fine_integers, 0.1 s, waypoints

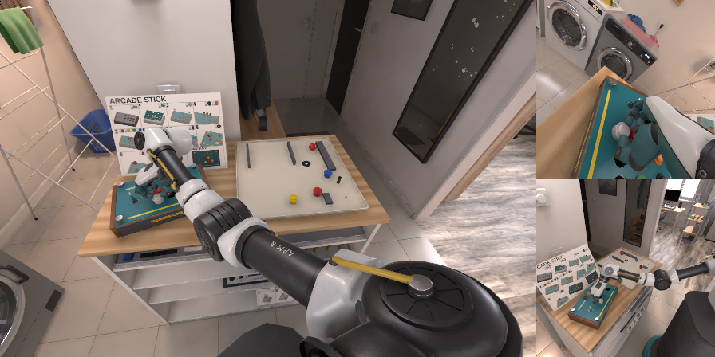R 664 -71 72, 0 0 -100, 50 86 0, 10, tips 18 29 107, 18 63 108, 6 44 67, -10 41 60, -22 40 54. Base. Head -38 42. Camera 72 -54 611, 57 -46 -69, -61 -79 2
66364,-7124,7245,-8192,-30323,17,974,1760,2916,10694,1763,6333,10797,631,4446,6682,-974,4145,5957,-2162,4022,5388,0,0,0,-6618,7331

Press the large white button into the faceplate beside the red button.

66352,-7040,7040,-8425,-30240,69,0,1737,3314,10548,1783,5995,10637,633,4448,6641,-983,4145,5930,-2117,4039,5374,-37,-63,0,-6498,7306
